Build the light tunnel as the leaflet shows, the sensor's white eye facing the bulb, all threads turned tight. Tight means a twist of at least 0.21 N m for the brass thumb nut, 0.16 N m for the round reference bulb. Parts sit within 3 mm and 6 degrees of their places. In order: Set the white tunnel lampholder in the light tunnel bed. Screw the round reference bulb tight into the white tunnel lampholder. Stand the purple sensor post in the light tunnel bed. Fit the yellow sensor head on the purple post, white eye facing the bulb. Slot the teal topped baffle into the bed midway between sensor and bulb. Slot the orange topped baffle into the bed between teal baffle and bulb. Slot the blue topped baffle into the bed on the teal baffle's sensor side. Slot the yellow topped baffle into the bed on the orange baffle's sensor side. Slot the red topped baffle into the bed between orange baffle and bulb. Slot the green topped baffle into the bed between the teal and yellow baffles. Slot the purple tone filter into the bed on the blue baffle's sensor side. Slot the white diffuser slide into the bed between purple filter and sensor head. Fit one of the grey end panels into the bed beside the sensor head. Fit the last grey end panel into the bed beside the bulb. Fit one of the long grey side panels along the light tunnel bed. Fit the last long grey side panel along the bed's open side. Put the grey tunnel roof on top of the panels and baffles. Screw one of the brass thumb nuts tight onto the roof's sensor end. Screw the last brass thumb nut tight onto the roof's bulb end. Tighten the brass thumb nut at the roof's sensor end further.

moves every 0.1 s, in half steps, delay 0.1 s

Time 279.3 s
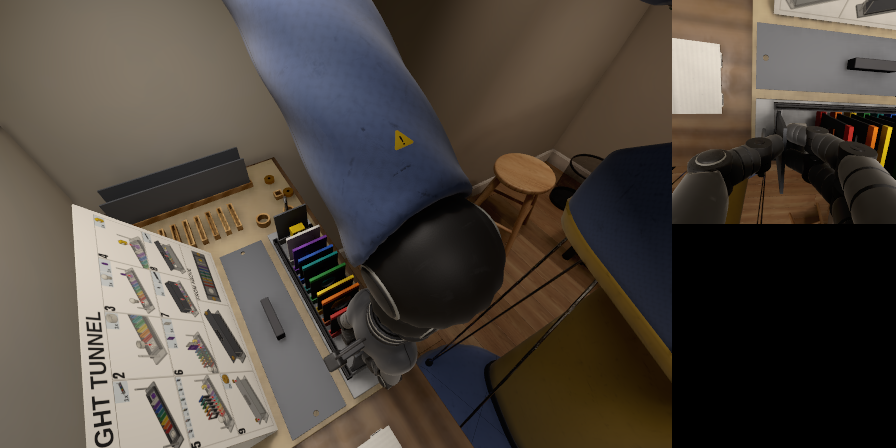C551 R516630289494599511453487587000t500489676i515510677m485510677e473489355

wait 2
Rt500513494i500489495m500489496
Rt500504498i500496499m500496499
R501500497t500499500i500501500m500501500
Rt500498500i500502500m500502500
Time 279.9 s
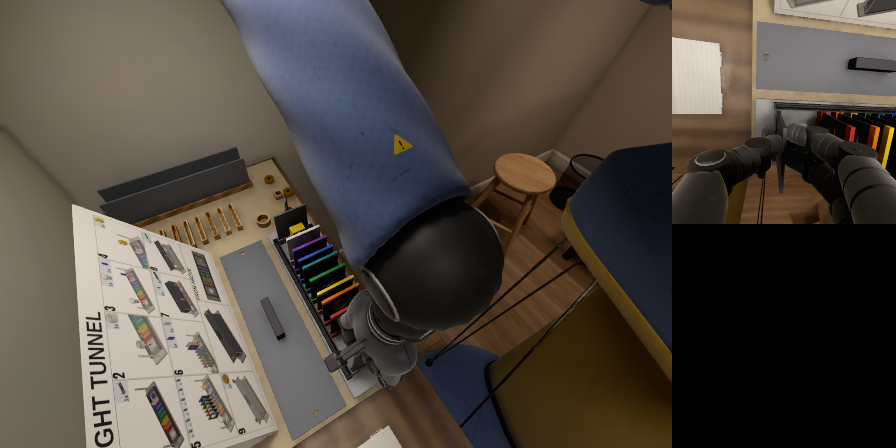C551 R516631289493599511453487587000t500488676i515510678m485510678e473490355

Rt500498500i500503500m500503500
hold
hold
Rt500499500i500501500
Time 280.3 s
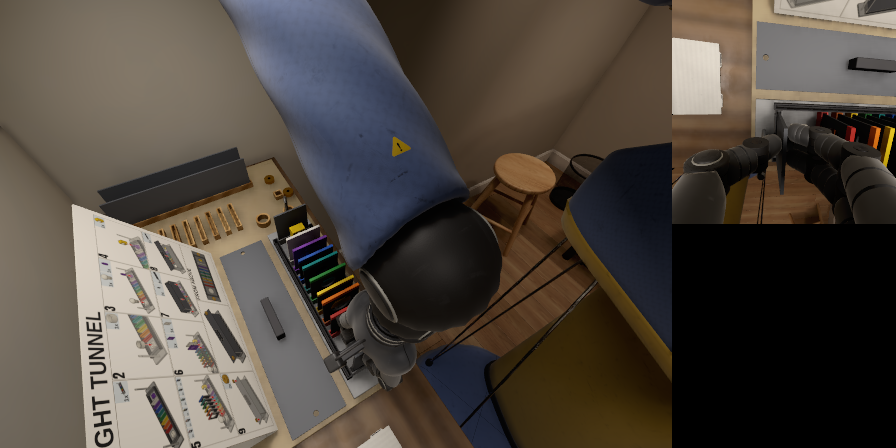C551 R516631289494599511453487587005t500486676i515513678m485513678e473490355

Rt500498500i500501500m500501500
Ri500501500
Ri500501500m500501500
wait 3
R504498499
hold
R504496499
hold
hold
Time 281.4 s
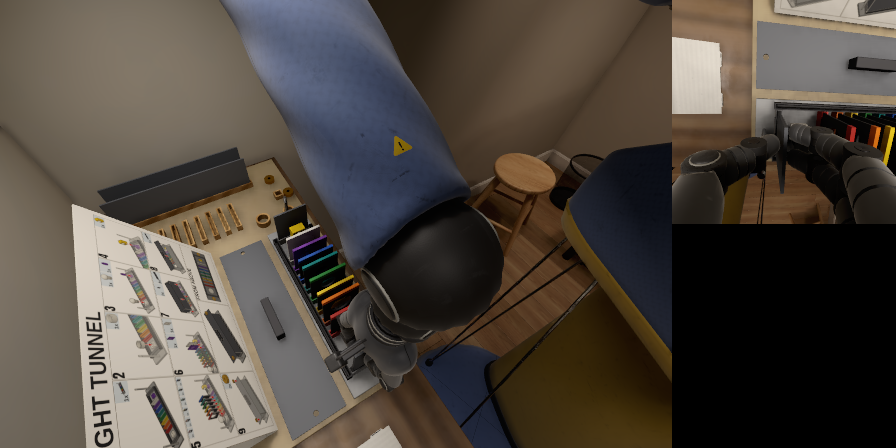C551 R516631289494599511453487587008t500484676i515514678m485514678e473490355

hold
R503494497t500496500i500504500m500504500
R504488499
R502478499
R499470503500502500500
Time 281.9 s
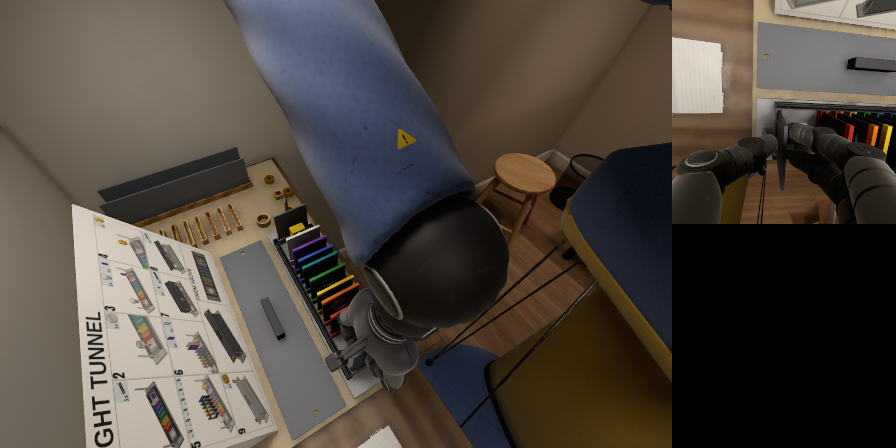C551 R516629289494599511453487587014t500481676i515517678m485517678e473489355

R484466521500518500500e510470552
R465470545500536500500t500503500i500498500m500498500e516472586
R444480574498556501500t500504499i500497499m500497499e526484629
R428490594497572499500t500502500i500498500m500498500e536498653
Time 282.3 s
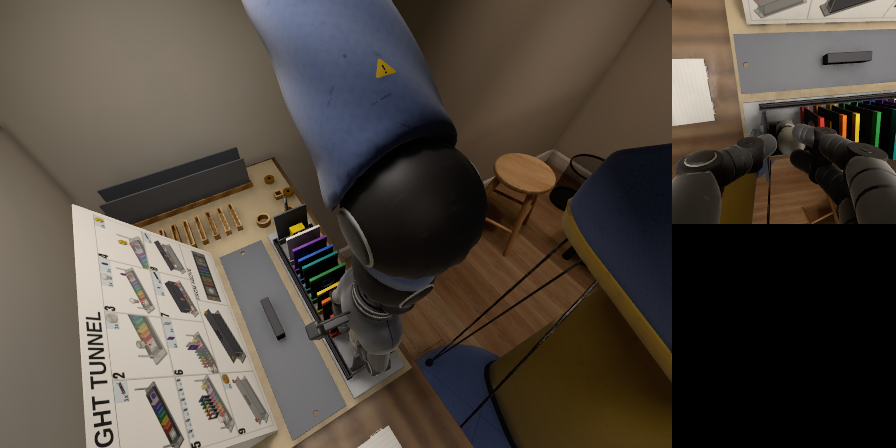C551 R511623295495599511469488594014t500481676i515517678m485517678e475483365

R419496604499580498500t500505498i500496499m500496499e544504656
R418496602500580500500t500500501i500500501m500500501e550508648
R419496600501580502500t500504499i500497499m500497499e554514636
R421496599501580502500t500498502i500501501m500501501e558512624
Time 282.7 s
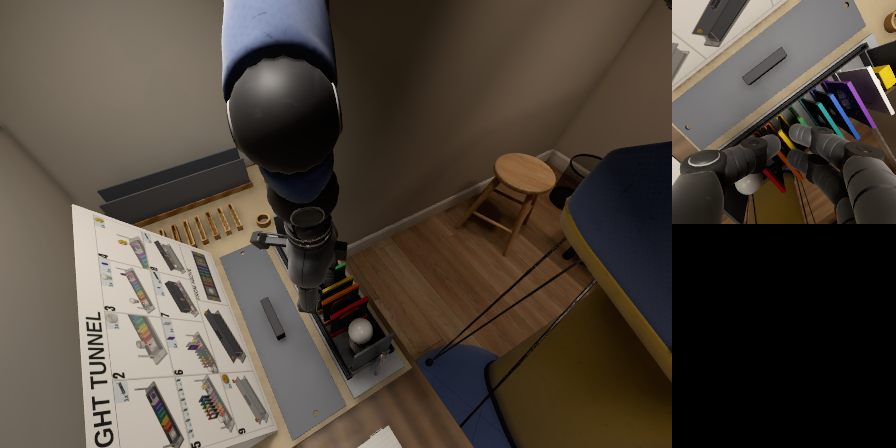C551 R493623318503599510527489596008t500484676i515515678m485515678e484483397

R420496602501580502500t500498501e560512612
R420496602499580503500e562518605
R418496602499580503500e560520595
R421498603501580502500e555522582
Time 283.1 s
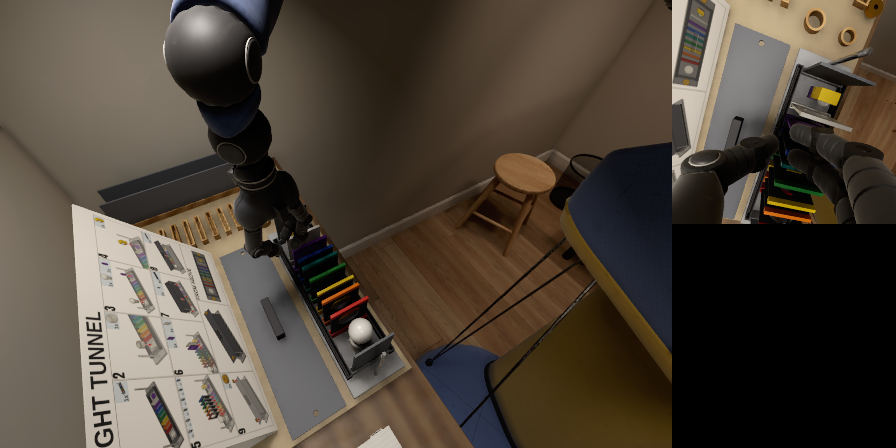C551 R476623340508599506577490564010t500483677i515515678m485515678e497486422

R421498603501580502500e551524569
R420496602501580502500e549522563
R422496601501578504500e542520551
R422496601501578504500e537522544
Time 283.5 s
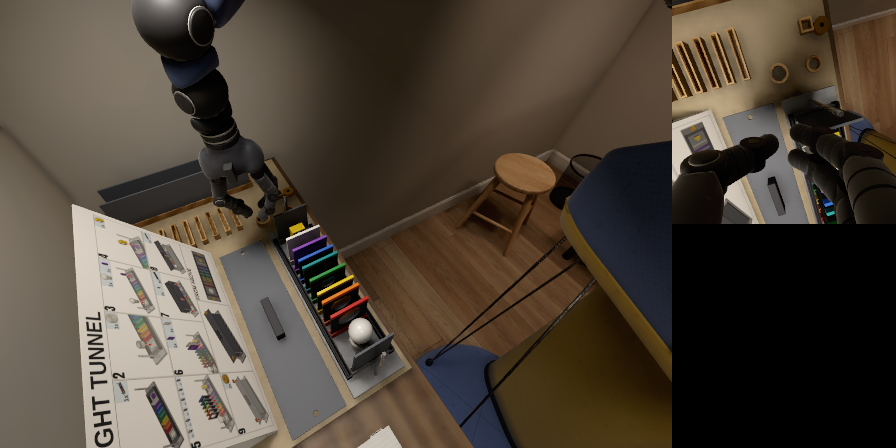C551 R459623363510599500599490509010t500483677i515516678m485515678e508490438

R420496602501580504500e533526539
R420496602501580502500e525520529
R422498601501580502500
R423500598503578503500
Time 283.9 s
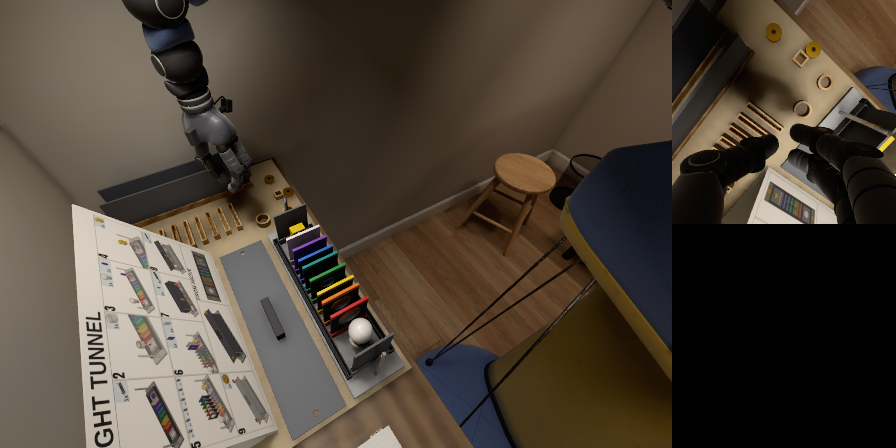C551 R441623386508600495587490452010t500483677i515516678m485515678e515494446

R430502589503570503500
R440504575501560504500
R461516550501542504500
R480526526503524501500e488516491
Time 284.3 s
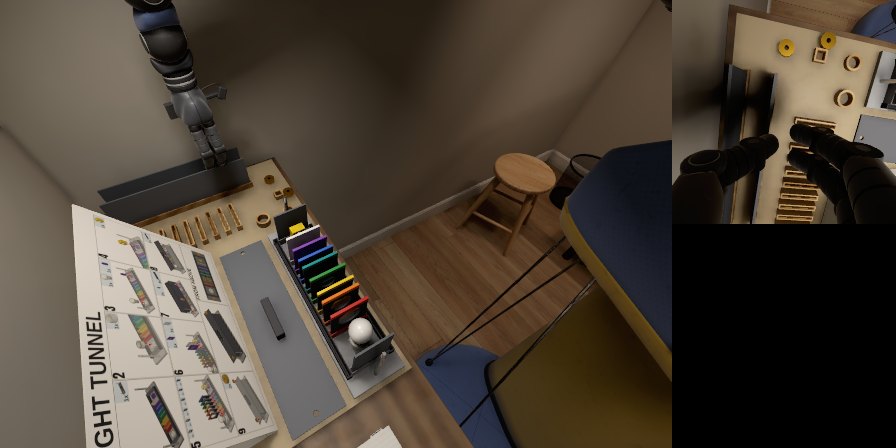C551 R427624405504600492553491416010t500483677i515516678m485515678e517499448

R492520507503510501500
hold
hold
hold
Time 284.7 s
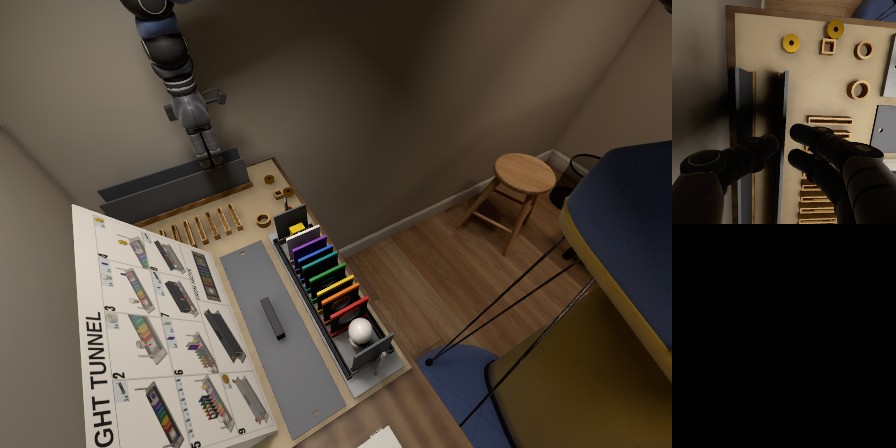C551 R425628407504600493547492412010t500483677i515516678m485515678e516501447

hold
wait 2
R503494497
R503494497
hold
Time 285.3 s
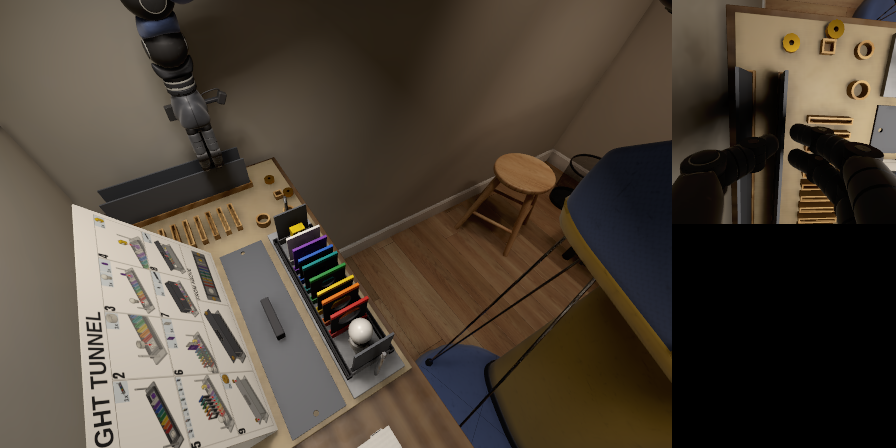C551 R425628407504600493548492412010t500483677i515516678m485515678e516500447

hold
R479498484
R455500470
R434500458
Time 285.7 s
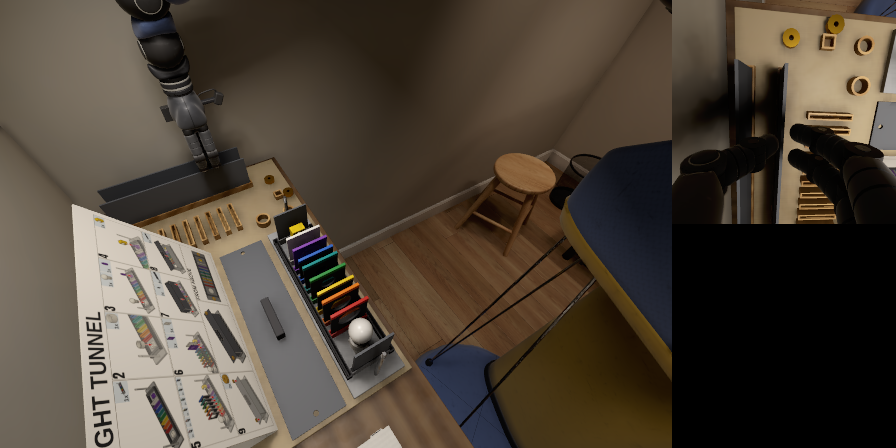C551 R422628405503600493548492412010t500483677i515516678m485515678e515501446

R426502455
R429504456e434510424
R439506462
R464516477
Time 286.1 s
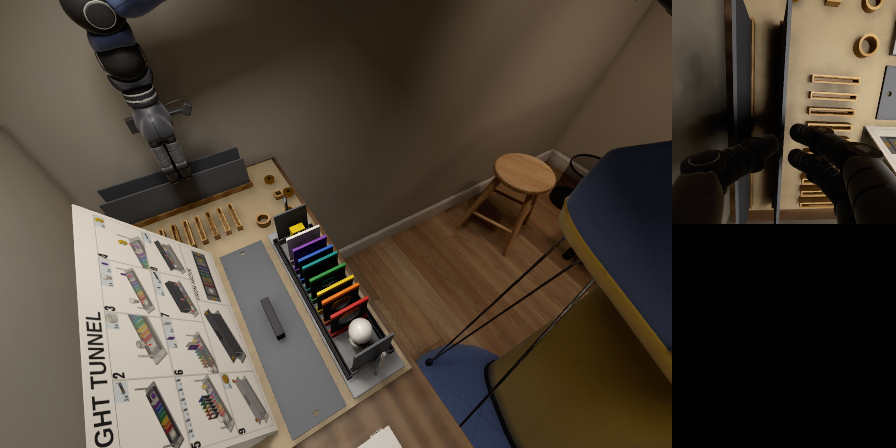C551 R406629396504600493548492412010t500483677i515516678m485515678e502502432

R490526491
R502518499
R504504501
hold
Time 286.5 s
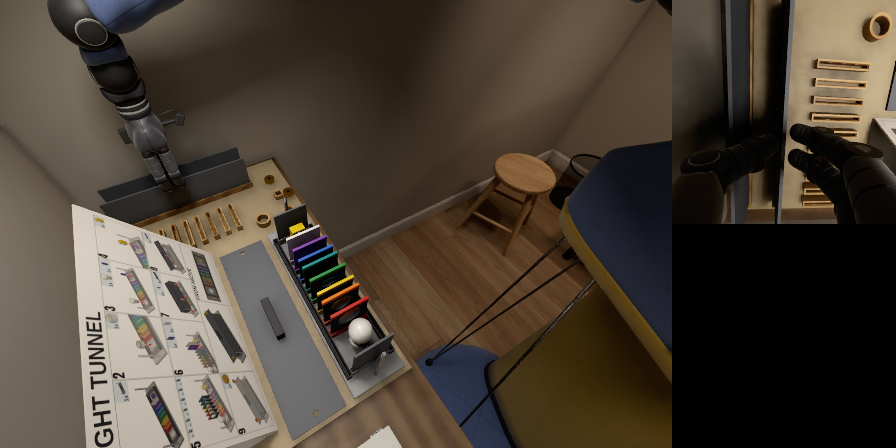C551 R403634395504600493548492412010t500483677i515516678m485515678e497505426

Rt500505500i500495500m500496500
Rm500495500
Rt500505500i500494500m500495500
Rt500506500i500494500m500494500
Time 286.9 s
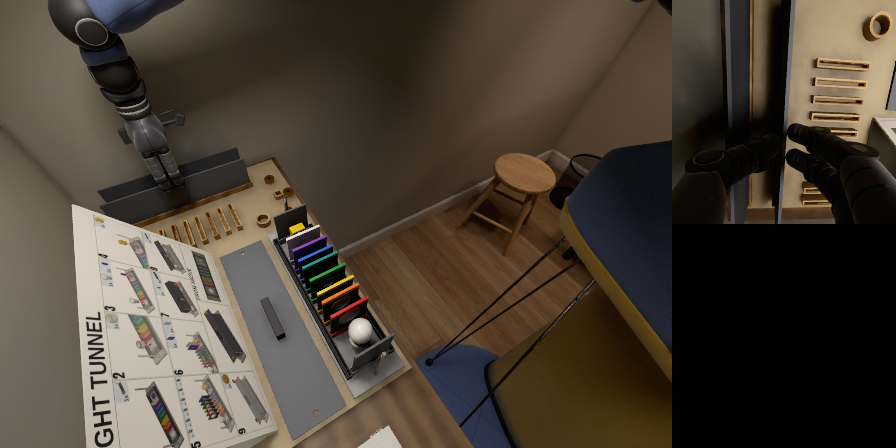C551 R403634394503600493548493412003t500487677i515512678m485512678e497505427

Rt500504498i500497498m500497498
Rt500513493i500490495m500490495
Rt500521488i500484492m500484492
Rt500524487i500482491m500482491
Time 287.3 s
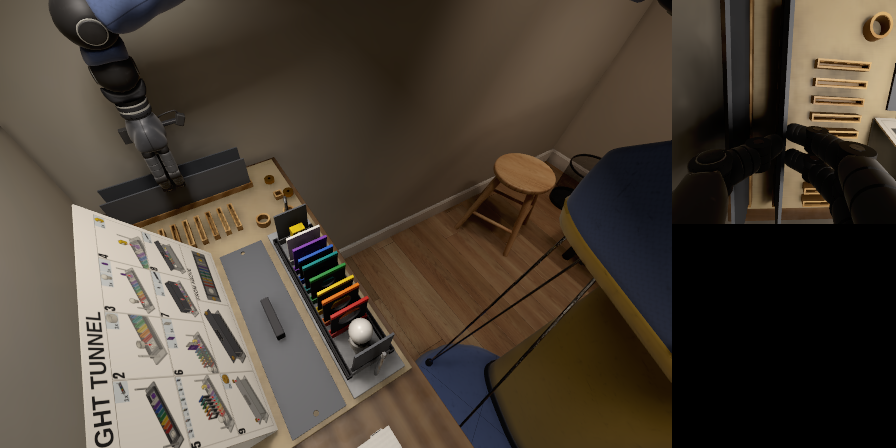C551 R403634394503600493548493412000t500489676i515510678m485510678e497505427

hold
Ri500482491
hold
hold
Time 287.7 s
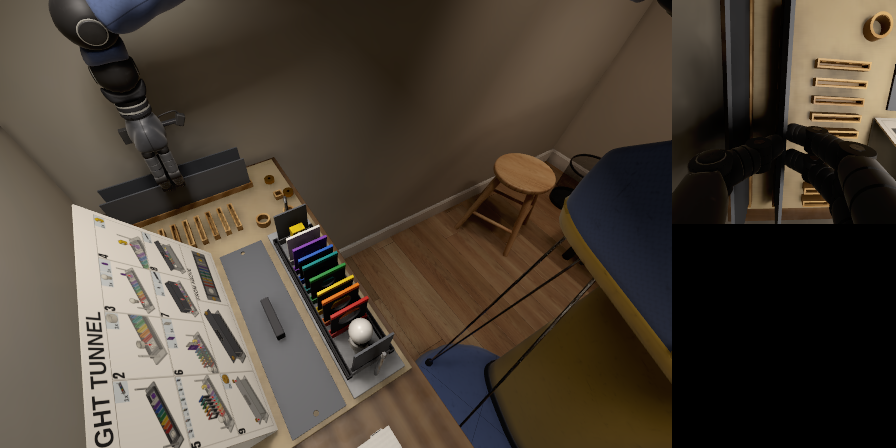C551 R403634394503600493548493412000t500489676i515510677m485510677e497505427

hold
hold
R504494499
hold
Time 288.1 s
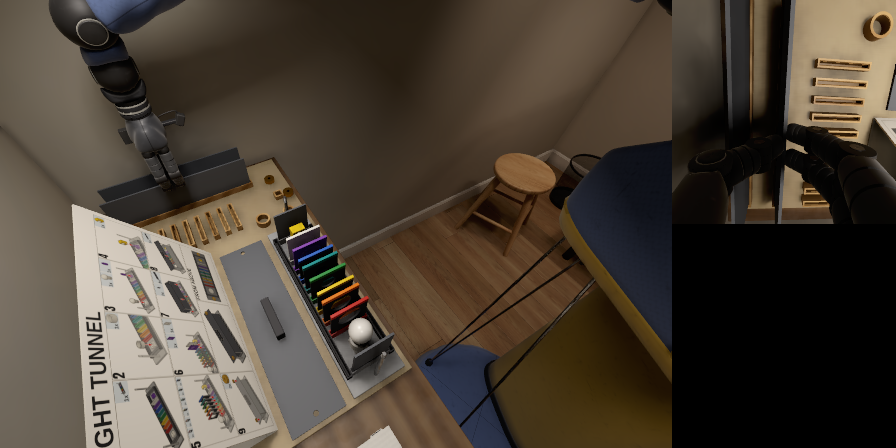C551 R403634394503600493548493412000t500489676i515510677m485510677e497505427

hold
hold
hold
hold
R502470499
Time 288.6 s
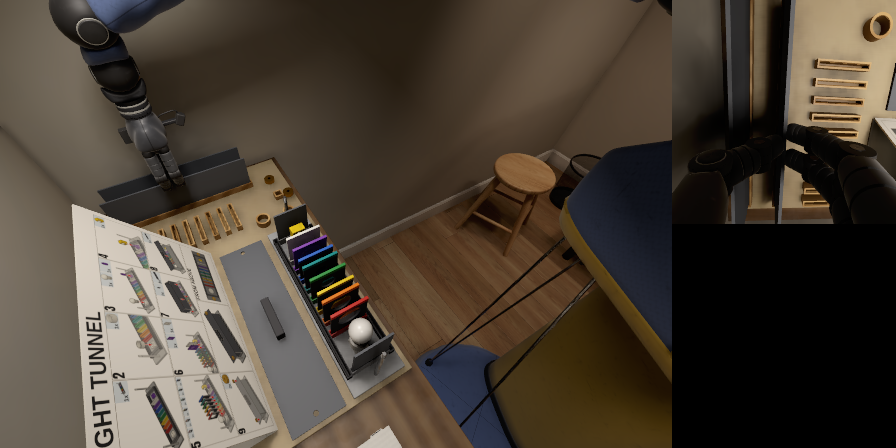C551 R403634395503600493548493412000t500489676i515510677m485510677e498505427

R504442499
R506406498500498500500
R508382497e506446500
R511368494500496500500e508434497
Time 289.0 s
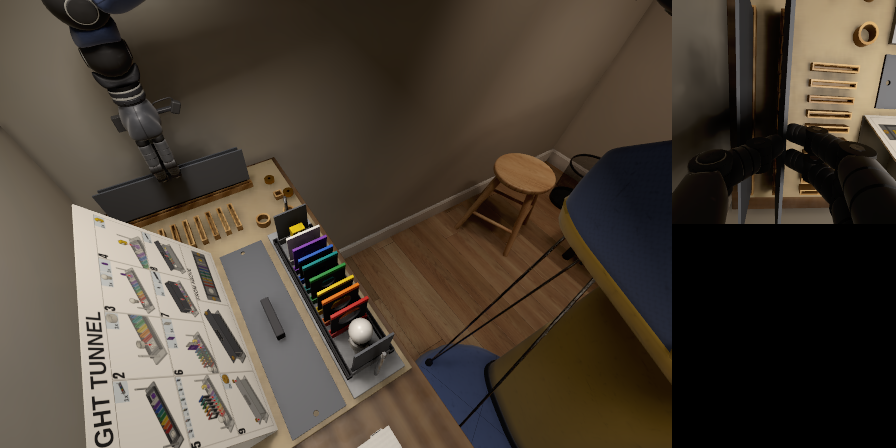C551 R403624395503600493548493413000t500489676i515510677m485510677e500500429

R519368489501492497500
R531372485501486497500
R545380477499480498500
R571404466499470498500
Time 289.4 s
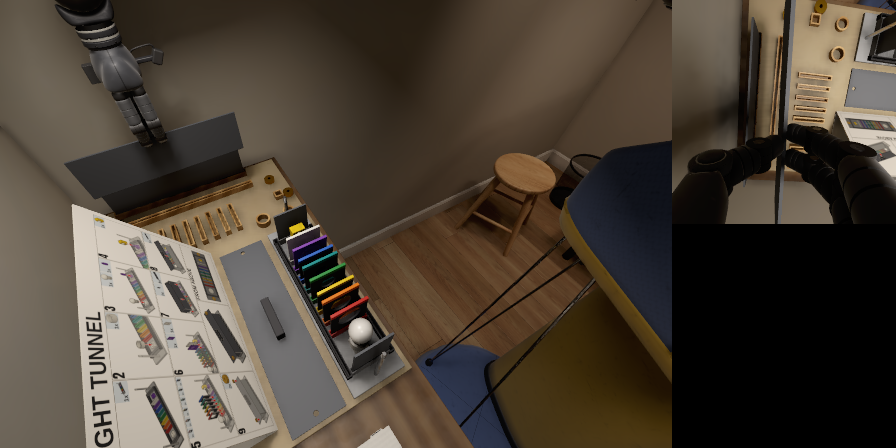C551 R406597393503600494553493416000t500489676i515510677m485510677e504485432

R594432453501462497500e532464524
R607464444501454496500e530478525
R613486436501450496500e528488524
R611498430499448496500e519494517
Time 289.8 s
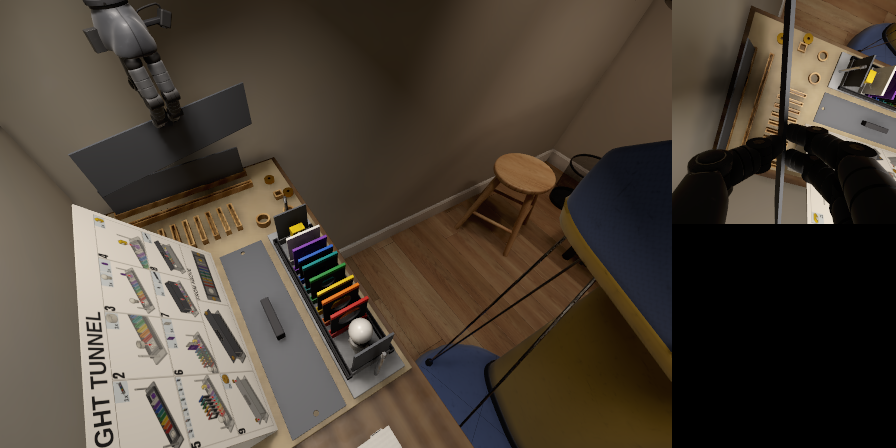C551 R424582384505600495573493432000t500489676i515510677m485510677e513477439

R606498423499448496500e510486505
R601498414499448496500e503454484
R598498407501448496500e496432465
R595494404501448496500e488446462
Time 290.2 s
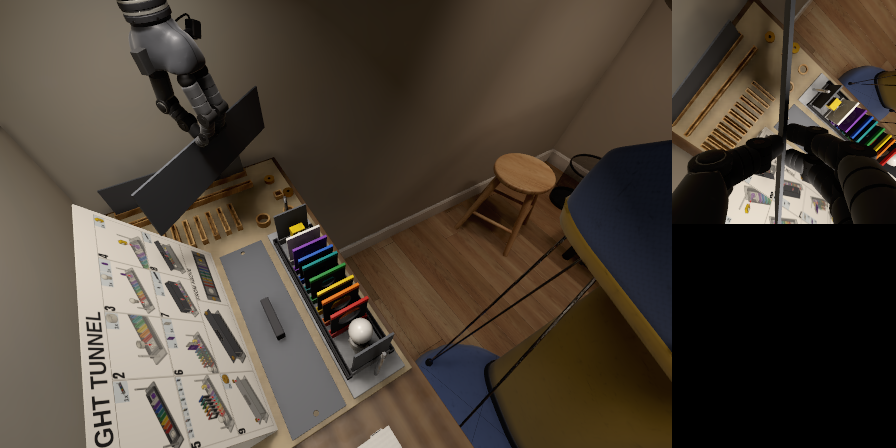C551 R446582368508600497593492464000t500489676i515510677m485510677e517471440

R592496403501448496500e481470464
R590500401499448496500e473482461
R590504403499448496500e468484454
R590512403499448496500e461490446
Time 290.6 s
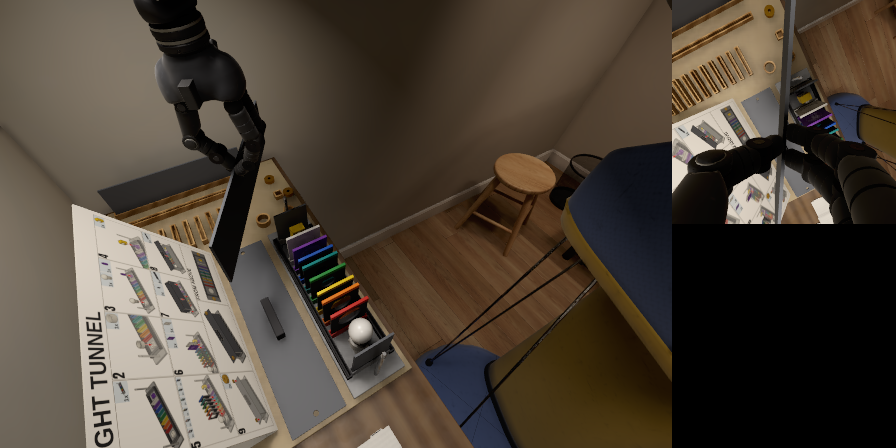C551 R465582348509600501600491501000t500489676i515510677m485510677e513462431

R586520403499450496500e457494439
R575532415501458496500e454500438
R564544430499466496500e453530453
R546560451499476498500e454552468
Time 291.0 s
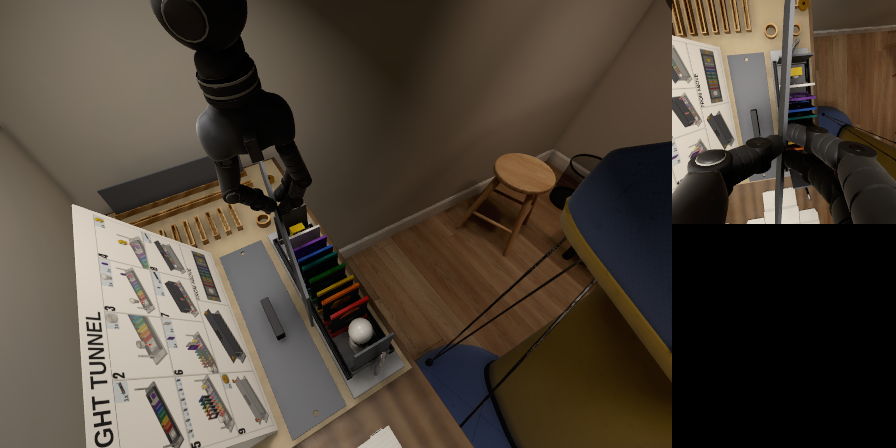C551 R482587329509599505593489535000t500489676i515510677m485510677e504459418

R530576470499484498500e459558475
R515586484e466558483
R508586493e472558489
R505582496e476556494
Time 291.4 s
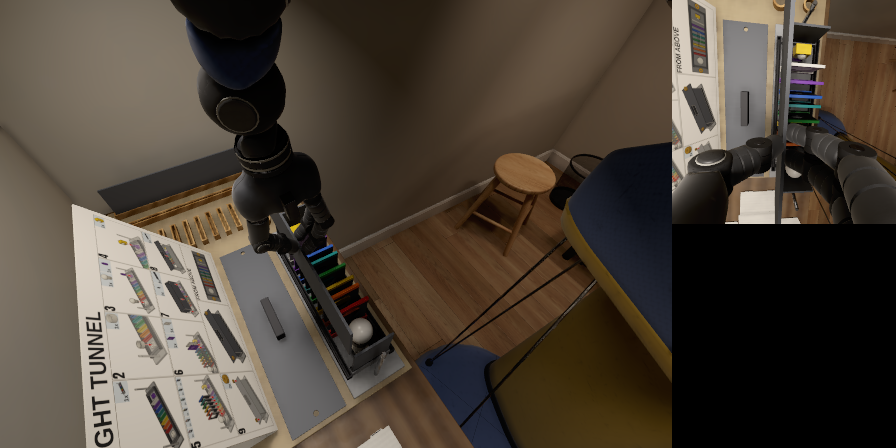C551 R488603322510599507587488547000t500489676i515510677m485510677e495469410

R503576497498500501500e480558499
R503562497e485550501
R504548499e490538502
R503524497e496520499
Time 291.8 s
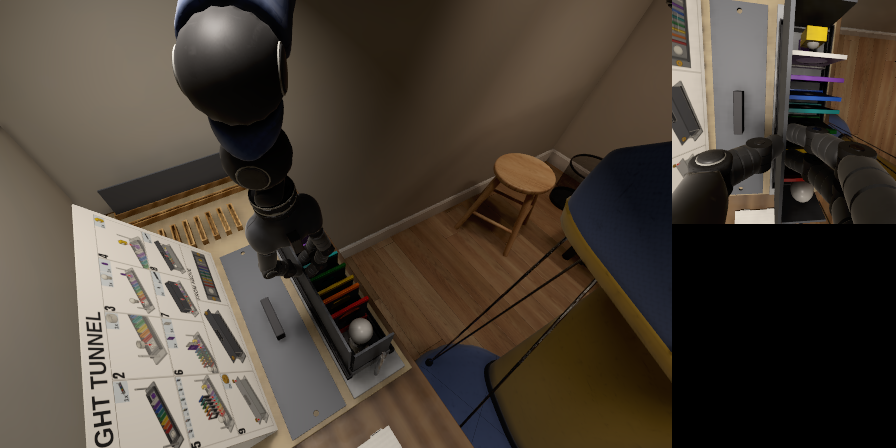C551 R488620321510599506587488547000t500489676i515510677m485510677e490480408

R501506497
hold
hold
R504496499
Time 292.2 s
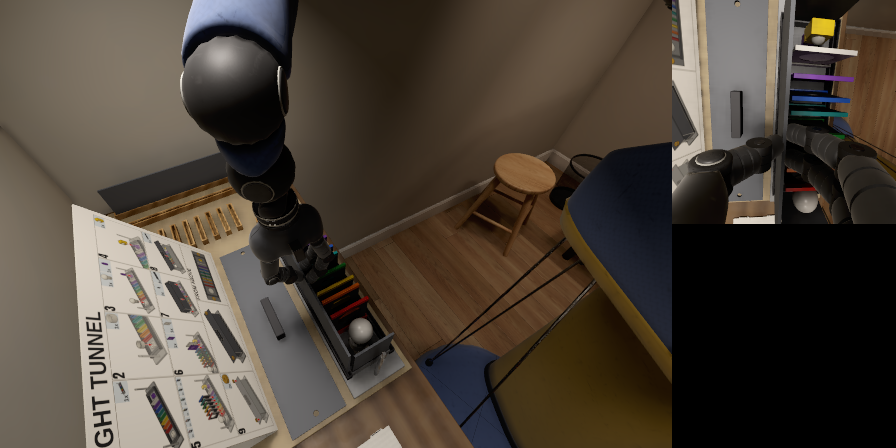C551 R488623321510599506587488547000t500489676i515510677m485510677e489483407

R506498498499500503500
R506502500497500503500
R506504500497500503500
R506504500497500503500
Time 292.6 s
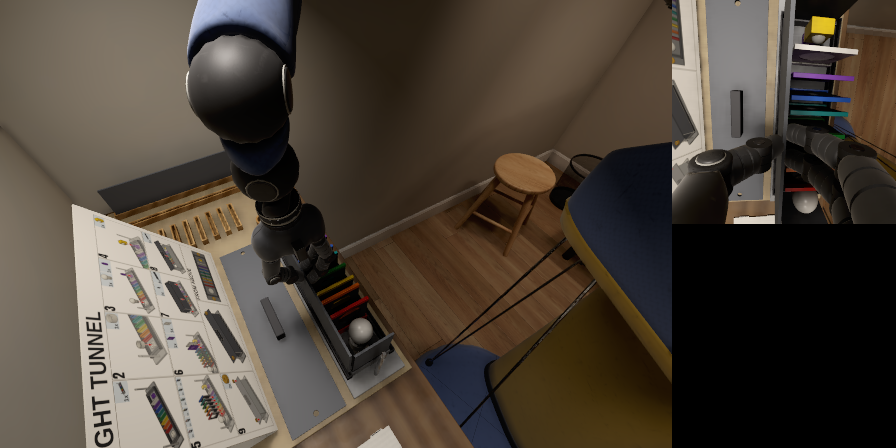C551 R489624322509599505588490547000t500489676i515510677m485510677e490483408

R506506498
R503508497
R501508497
R503506497
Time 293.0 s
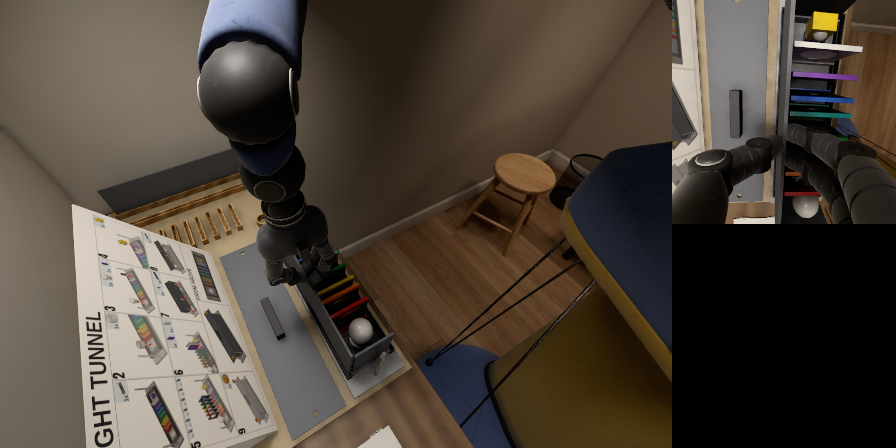C551 R489626322507600504588492547000t500489676i515510677m485510677e490485410

R504506499
R504508499
R502508499
R501508497
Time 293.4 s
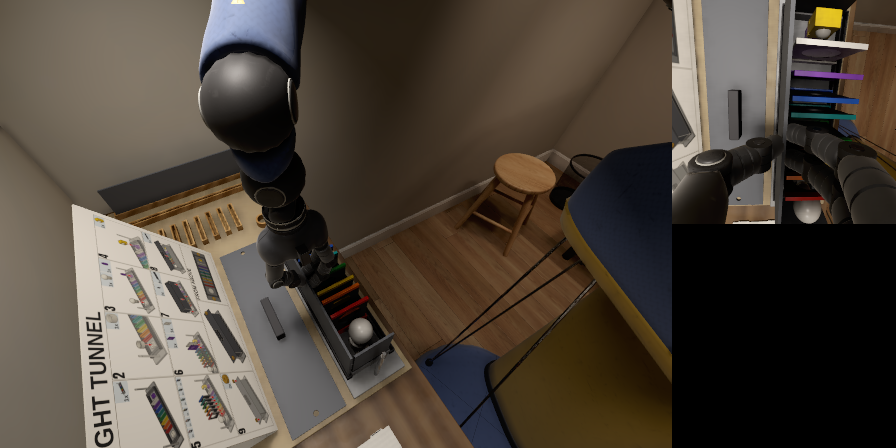C551 R489628322508600504588492547000t500489676i515509677m485510677e489487409

R500508500
R501508502
R502496499
R501496502
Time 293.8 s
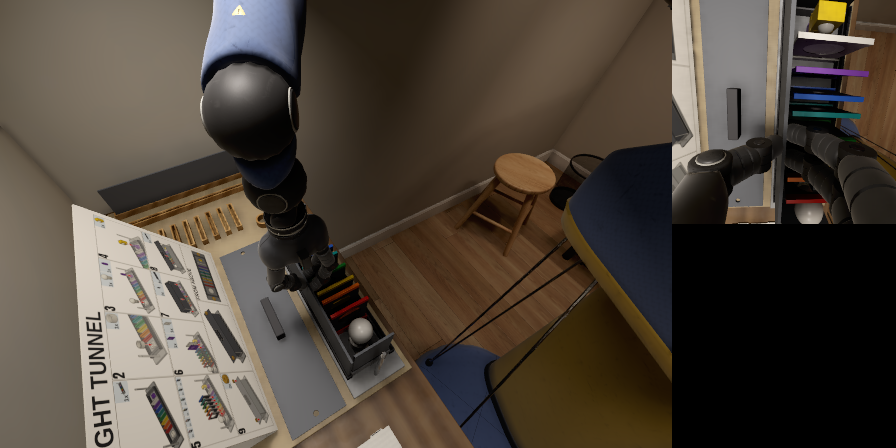C551 R490630321507600504588492547000t500490676i515509677m485510677e489488409

hold
R502496499
hold
hold
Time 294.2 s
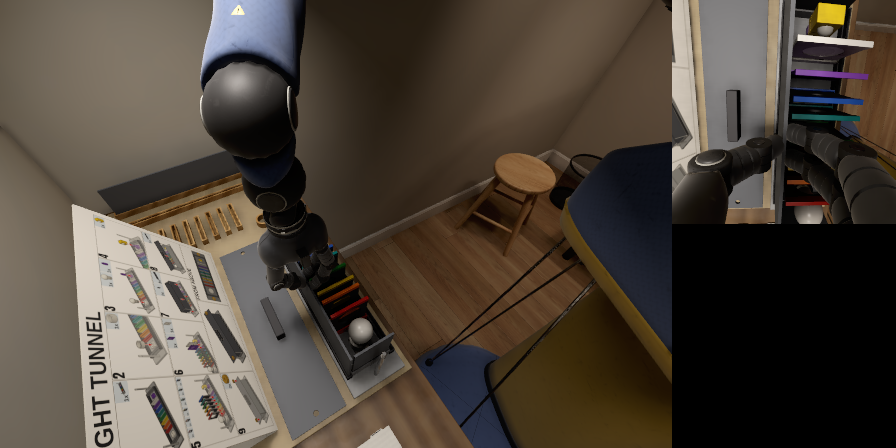C551 R489630322508600504588492547000t500489676i515510677m485510677e489488409

hold
R500500500
R500506500
hold
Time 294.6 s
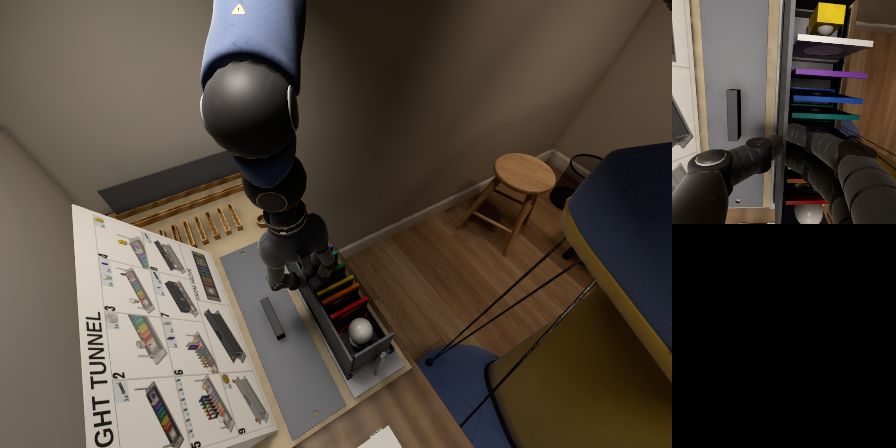C551 R489630322507600504588492547000t500489676i515510677m485510677e489488409

hold
hold
hold
hold
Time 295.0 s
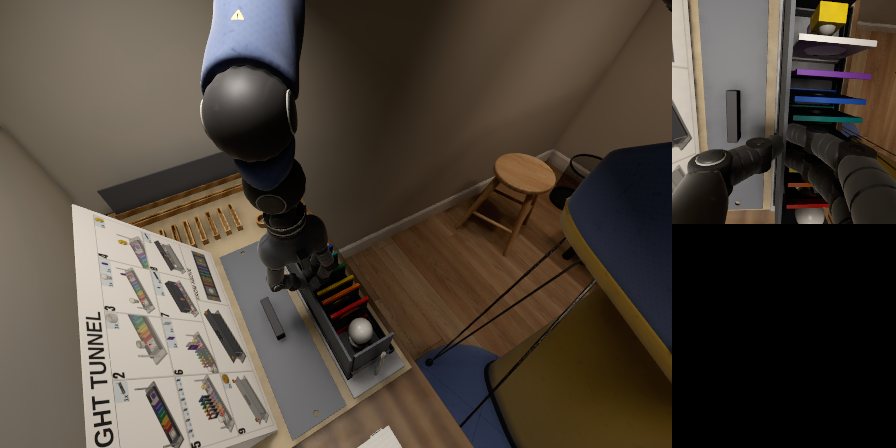C551 R489631322508600504588492547000t500489676i515510677m485510677e489489409

R504498499
hold
R501498497
R501498497
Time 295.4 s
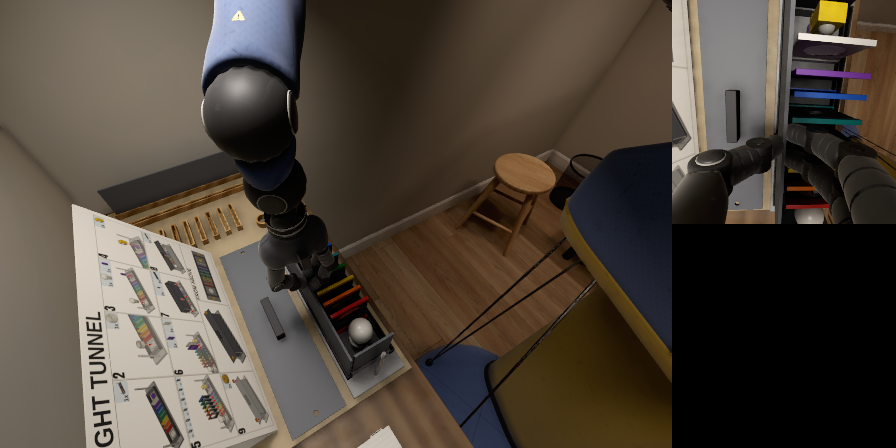C551 R489631322508600504588492547000t500489676i515510677m485510677e489489409

hold
hold
hold
R506496500
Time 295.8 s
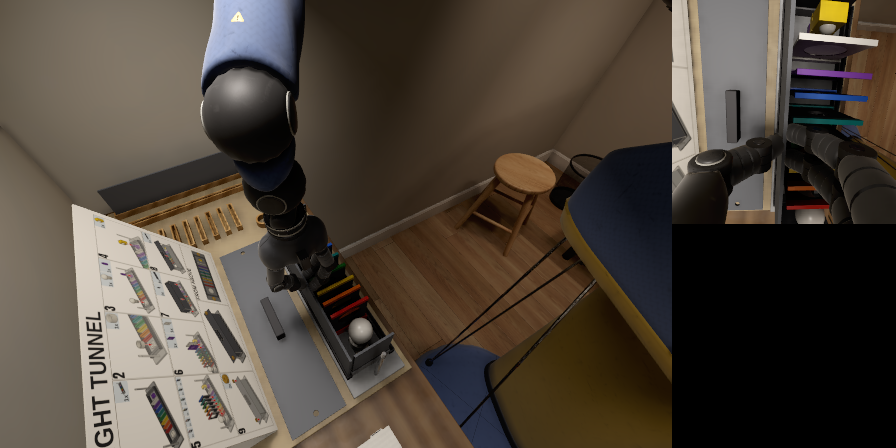C551 R489631322508600504588492547000t500489676i515510677m485510677e489489409

R511498502t500517492i500486494m500487494
Rt500506497i500495498m500495498
Rt500499500i500501500m500501500
Rt500498500i500502500m500502500
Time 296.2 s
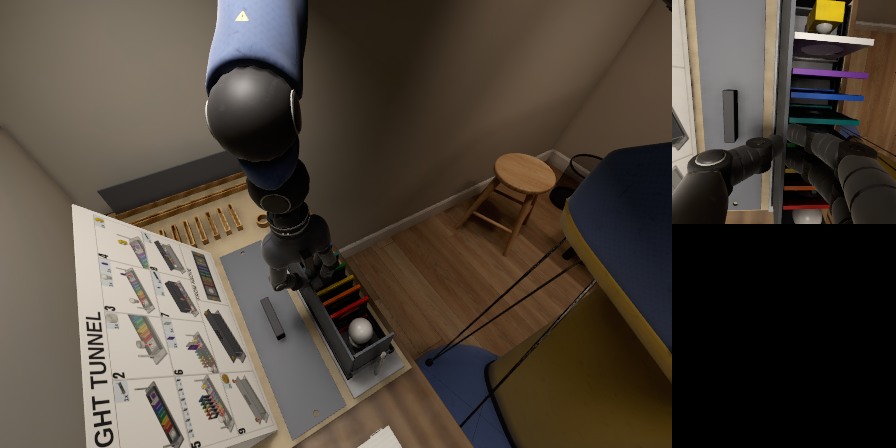C551 R490631322507600504588492547000t500489676i515510678m485510677e489489410

Rt500497500i500503500m500503500
hold
hold
Rt500499500i500501500m500501500
